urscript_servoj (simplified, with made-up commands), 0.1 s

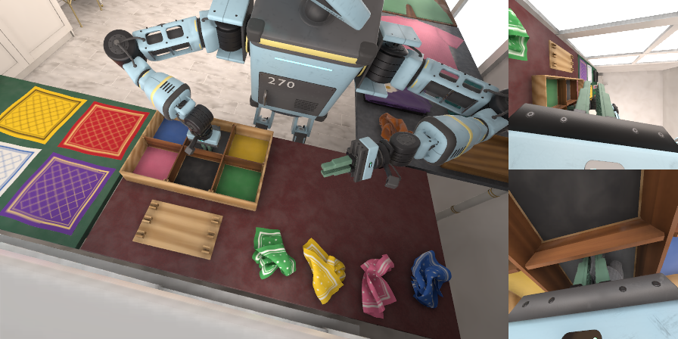R joints 94 67 -102 134 73 -78 70, 279 -281 28, -17 -1 -98, -1 -100 1, 9. L joints 120 71 -110 135 160 1 174, 436 119 294, 45 -88 -18, -22 -30 93, 12. Torso joints 446. Base. Camera 785 -43 793, -51 -4 -86, -22 97 9
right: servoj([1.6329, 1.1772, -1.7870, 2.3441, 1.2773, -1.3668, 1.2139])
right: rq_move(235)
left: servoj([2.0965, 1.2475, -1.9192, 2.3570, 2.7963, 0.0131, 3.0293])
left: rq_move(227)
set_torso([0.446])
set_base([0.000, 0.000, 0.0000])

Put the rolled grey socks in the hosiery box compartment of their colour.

right: servoj([1.6311, 1.1763, -1.7880, 2.3424, 1.2750, -1.3651, 1.2138])
right: rq_move(200)
